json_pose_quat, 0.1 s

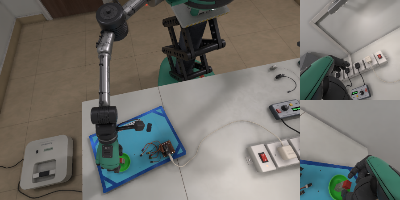R 567 -651 83, 1 -1 -100, 90 -43 1, 17, tips 15 25 124, 15 70 126, 6 44 72, -10 39 64, -21 39 59. L 564 -20 342, 0 0 -100, -100 0 0, 96, tips 15 12 123, 21 -106 124, 4 -106 125, -13 -107 122, -28 -104 102. Base. Camera 665 -532 687, -42 12 -90, 37 93 -5
{"right": {"position": [0.567, -0.651, 0.083], "rotation": [0.005, 0.846, 0.533, 0.002], "gripper": 0.017, "thumb": [0.015, 0.025, 0.124], "index": [0.015, 0.070, 0.126], "middle": [0.006, 0.044, 0.072], "ring": [-0.010, 0.039, 0.064], "little": [-0.021, 0.039, 0.059]}, "left": {"position": [0.564, -0.020, 0.342], "rotation": [0.000, 0.707, -0.707, 0.000], "gripper": 0.096, "thumb": [0.015, 0.012, 0.123], "index": [0.021, -0.106, 0.124], "middle": [0.004, -0.106, 0.125], "ring": [-0.013, -0.107, 0.122], "little": [-0.028, -0.104, 0.102]}, "base": [0.000, 0.000, 0.000]}

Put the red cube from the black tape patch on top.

{"right": {"position": [0.565, -0.649, 0.111], "index": [0.015, 0.069, 0.126], "middle": [0.006, 0.044, 0.073], "ring": [-0.010, 0.040, 0.065]}, "left": {"position": [0.563, -0.020, 0.342]}}
